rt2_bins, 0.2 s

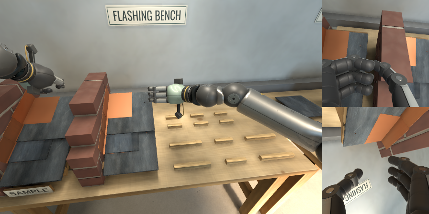R 706 -101 333, 72 62 -30, -57 78 24, 49, tips 0 -34 145, 23 33 147, 0 33 147, -23 33 146. L 698 267 404, 74 -5 -67, -6 -100 2, 0, tips 0 0 145, 23 -11 108, 0 -11 108, -23 -11 108. Base. Head -10 35. Camera 142 -16 666, 80 -14 -58, -18 -98 0

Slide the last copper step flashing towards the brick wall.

1 128 128 128 128 128 128 155 128 128 128 128 128 128 128 128 128 128 128 128 128 128 128 128 128 128 254 128 128 128 128 128 128 128 128 128 128 128 128 128 128 128 128 128
